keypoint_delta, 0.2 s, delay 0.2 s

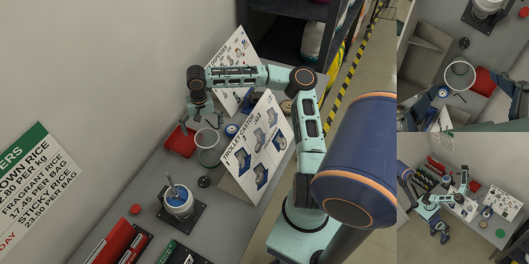R -109 941 750, -4 100 -1, -98 -4 -19, 130. Base. Camera 2046, -11 78 61, 99 13 0

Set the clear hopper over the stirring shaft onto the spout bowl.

R506538519501498508505502489 B500500500
